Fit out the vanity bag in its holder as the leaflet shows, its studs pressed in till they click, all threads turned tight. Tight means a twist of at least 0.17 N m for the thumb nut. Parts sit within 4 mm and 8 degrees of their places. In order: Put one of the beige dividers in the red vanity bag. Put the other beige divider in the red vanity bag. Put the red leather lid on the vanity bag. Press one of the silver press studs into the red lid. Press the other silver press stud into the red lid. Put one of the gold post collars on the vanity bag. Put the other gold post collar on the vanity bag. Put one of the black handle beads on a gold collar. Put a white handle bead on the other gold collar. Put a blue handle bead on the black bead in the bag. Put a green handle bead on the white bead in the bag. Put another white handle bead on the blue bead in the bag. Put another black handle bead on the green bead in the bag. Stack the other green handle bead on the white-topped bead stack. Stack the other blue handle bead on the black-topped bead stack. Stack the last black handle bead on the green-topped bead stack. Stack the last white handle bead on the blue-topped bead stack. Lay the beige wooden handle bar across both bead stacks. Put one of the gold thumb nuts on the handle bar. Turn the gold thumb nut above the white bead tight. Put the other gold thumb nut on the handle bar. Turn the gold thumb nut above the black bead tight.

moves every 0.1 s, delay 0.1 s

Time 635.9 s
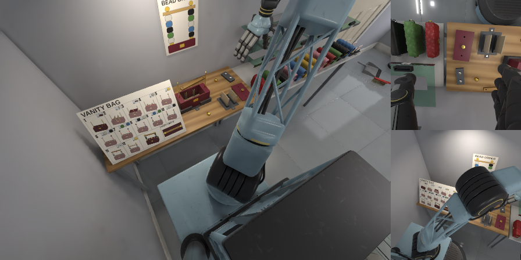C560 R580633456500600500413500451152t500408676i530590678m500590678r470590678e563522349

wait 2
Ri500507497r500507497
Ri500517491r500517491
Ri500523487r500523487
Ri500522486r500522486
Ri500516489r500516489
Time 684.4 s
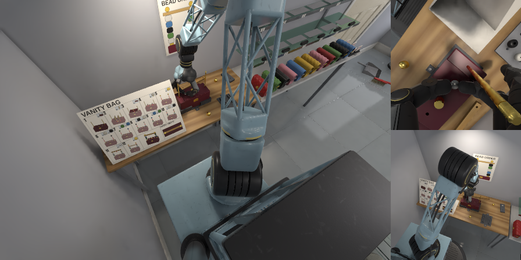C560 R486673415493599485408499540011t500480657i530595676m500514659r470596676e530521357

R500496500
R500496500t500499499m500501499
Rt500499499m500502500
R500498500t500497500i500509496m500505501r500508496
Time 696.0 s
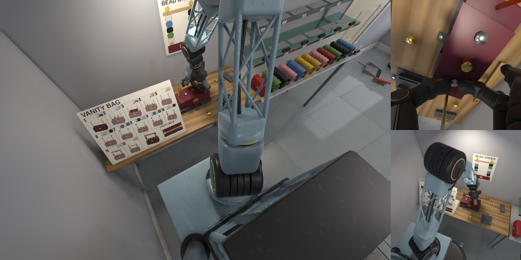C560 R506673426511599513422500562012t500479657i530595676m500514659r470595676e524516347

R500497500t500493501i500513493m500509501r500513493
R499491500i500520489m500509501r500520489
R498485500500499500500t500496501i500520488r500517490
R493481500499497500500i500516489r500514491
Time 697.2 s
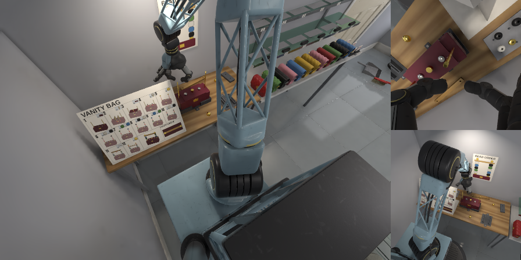C560 R471655421506600504401505516029t500473658i530622660m500525660r470625657e521514344

R439501482497480501500i500503497
R440503481498482502500
R440504479498483502500
R441504478499484502500
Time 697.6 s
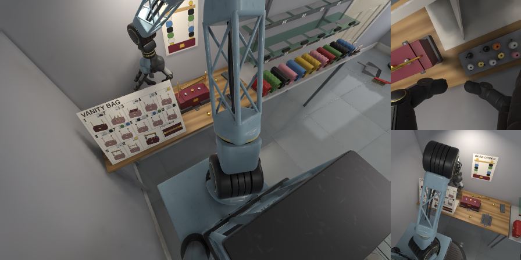C560 R446655413504600502401504488029t500473658i530621660m500525660r470625656e513518350

R441504478499484502500i500503497
R440503478499484502500
R442504479499484502500
R447504480499485502500i500503497
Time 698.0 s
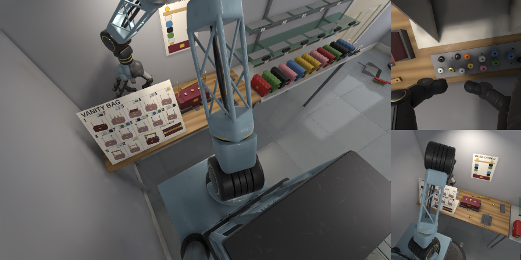C560 R424657405502600501405502468029t500473658i530620661m500525660r470625656e505522353

R454503482499487501500
R465502487500491501500i500503497
R476502491500494501500i500503497e490508507
R489501496i500503497
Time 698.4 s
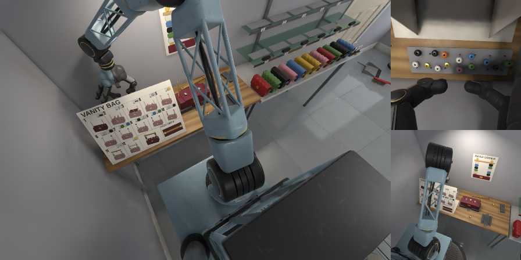C560 R406658398501600500412501453029t500473658i530618662m500525660r470625656e496528356

R497500500500499501500i500503497
Ri500503497
hold
R501498500i500505496
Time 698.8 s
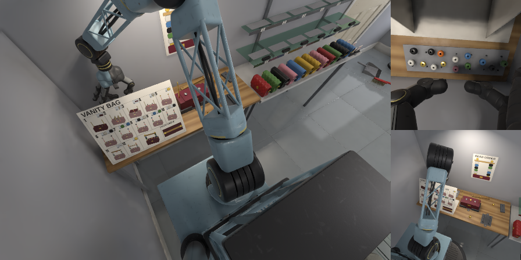C560 R404658397500600500413500451029t500473658i530615665m500525660r470625656e495529358

R502492501500499501500i500506495
R504487503500497501500
R512493509499492502500i500505496
R520507516499486504500i500505496
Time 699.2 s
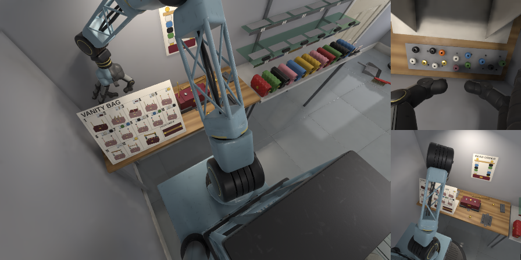C560 R405655398499600500415499448029t500473658i530619662m500525660r470625656e496528357

R530524523500479507500i500505496
R537536526501474509500i500503497
R539543525501473510500
R537544524502475509500
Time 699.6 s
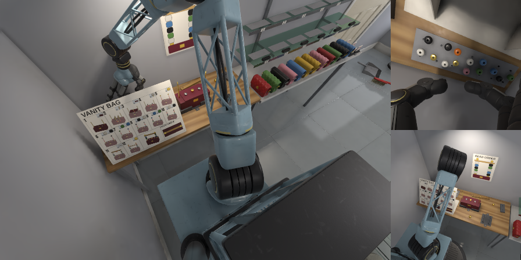C560 R420668409488599498440491421029t500473658i530623658m500525660r470625656e513533368

R530542520502480507500
R521538516502485506500
R512531510501491503500
R505523505501496501500
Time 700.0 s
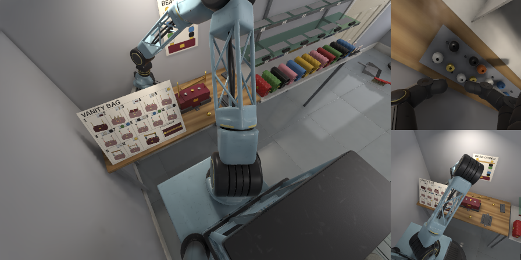C560 R429683415480598497460489409029t500473658i530624657m500525660r470625656e523541378

R500512501
hold
hold
hold
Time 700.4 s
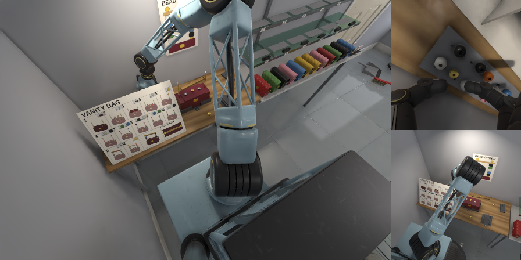C560 R430688416480598497462489408029t500473658i530624657m500525660r470625656e523544381

R500509500
R500517501
R499519501
R500515500
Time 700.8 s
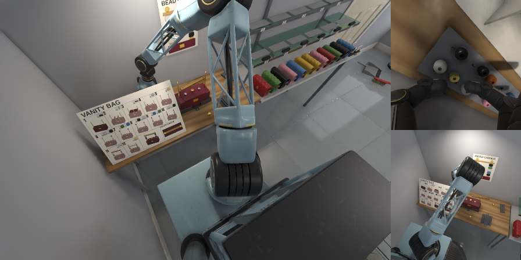C560 R429692416480598497461489408029t500473658i530624657m500525660r470625656e522546382

R500508499
hold
R500500500
hold
Rt500501500m500498500
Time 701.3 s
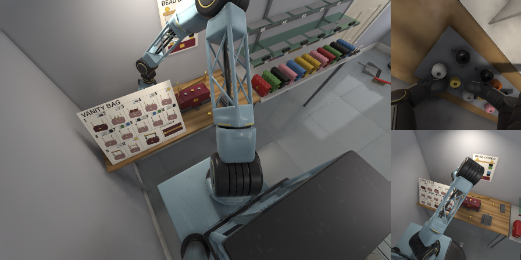C560 R429695416480598497461489408029t500473658i530624657m500525660r470625656e520548384

Rt500505500m500495500
Rm500495500
Rm500495500
Rt500503500m500495500
Rt500503500m500495500
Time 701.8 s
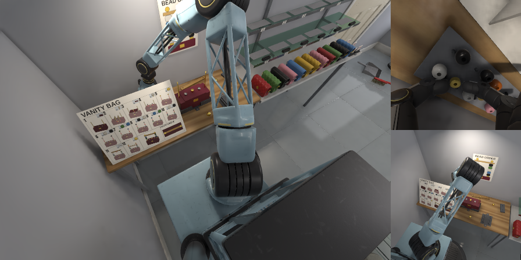C560 R429695416480598497461489408020t500477658i530624657m500520660r470625656e520548384

Rt500503500m500495500
Rt500504500m500495500
Rt500504500m500495500
Rt500502499m500496498r500499501
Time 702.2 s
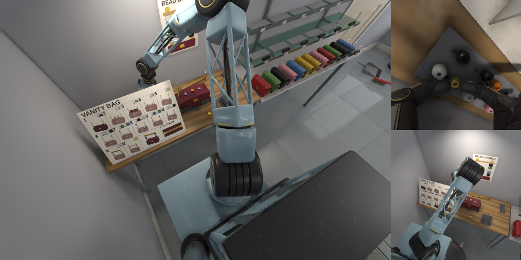C560 R429695416480598497461489408013t500480658i530624657m500515660r470625656e520548384

Rt500507495i500494505m500487492r500494506
Rt500512492i500493506m500479486r500493506
R500499500t500513491i500492506m500477484r500493506
R500493500t500515491i500492506m500475484r500492506
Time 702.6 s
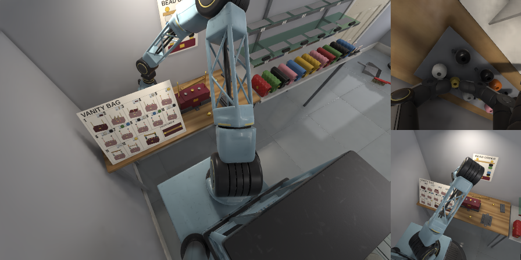C560 R429695416480598497461489408012t500480658i530619662m500515661r470620661e520548383

R500487500i500492506r500492506
R501485500500501500500i500492505r500492506
R503486501500502500500i500492505r500492505
R507485502500503500500i500492505m500476485r500492505
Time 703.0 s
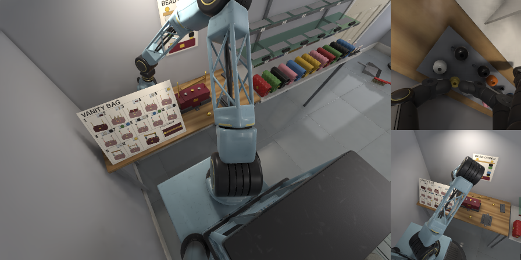C560 R430690416480598497461489409011t500480659i530609668m500514660r470611668e522545381

R513481503499506499500i500492505r500493504
R523474508498512497500i500492505r500492504
R532470514497517496500i500492504
R540467520496521495500r500494503
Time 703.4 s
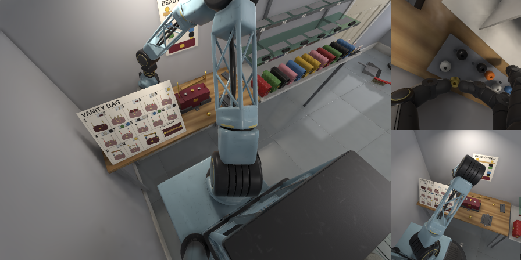C560 R435683418482598498452489413011t500480659i530602673m500514660r470603672e525540377

R545467522496524494500r500494503
R547468520497526494500t500516490i500497501e514479477
R549469514498527494500
R552469508500529494500
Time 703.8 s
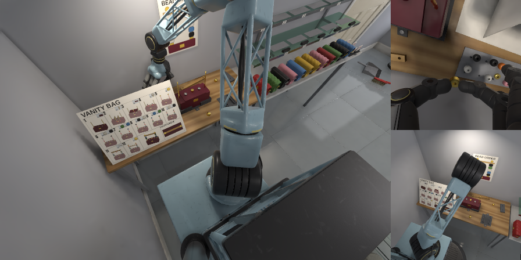C560 R453669426488599499425490435011t500480659i530596676m500514661r470596676e532530368

R553468505501530495500
R553468503502531495500
R554469503503532495500
R553469502504532496500
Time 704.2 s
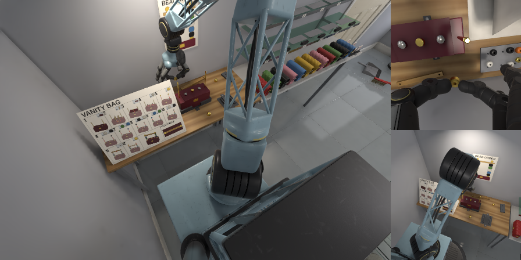C560 R476656429495600503404496473011t500480659i530594676m500514661r470595676e535519352

R553469501504531496500
R552470502505530497500
R549473502505529498500
R542479501504525498500
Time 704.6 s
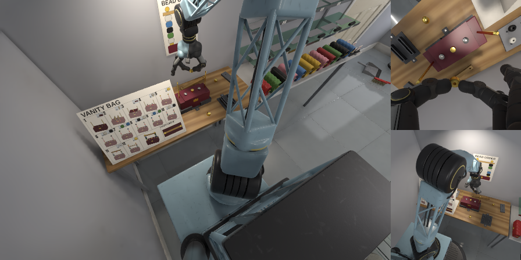C560 R501642430503599511403500524011t500480659i530594676m500514661r470595676e535508332

R534487501503520498500
R523497501503514498500
R516503500502509499500
R508510500501504499500
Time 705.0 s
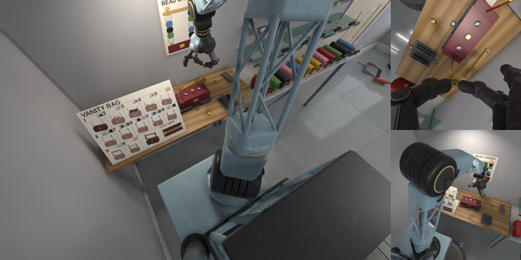C560 R514637431508599515413500549011t500480659i530594676m500514661r470595676e535506327

R504513501
R500509500500501500500
hold
hold
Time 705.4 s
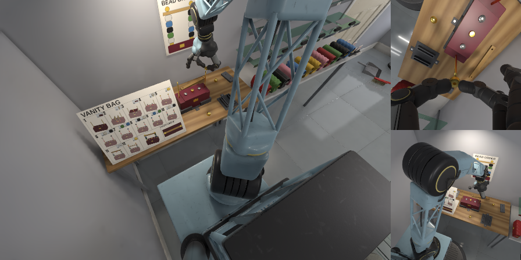C560 R515641431509599514414500551011t500480659i530594676m500514661r470595676e535507329

hold
R500504500
R499507499500499500500
R499508500
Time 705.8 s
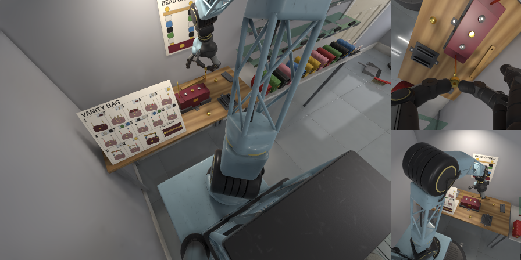C560 R515642431509599515414500552011t500480659i530594676m500514661r470595676e535507329

R500507500
R500507500
R500506500
R500504500
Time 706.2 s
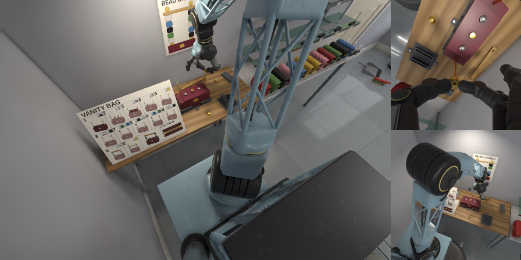C560 R515645431508599515414500551011t500480659i530594676m500514661r470595676e535508332

hold
hold
hold
R500511500
R500523500
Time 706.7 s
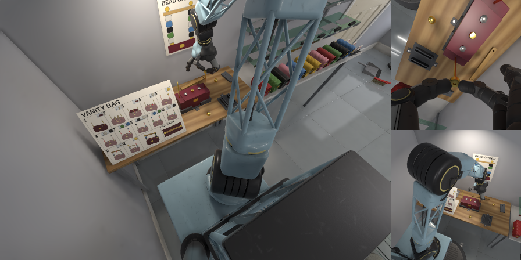C560 R515646431508599515414500551011t500480659i530594676m500514660r470595676e535508333

R500535499500500500500e503509521
R500537500
R501534499
R500533500
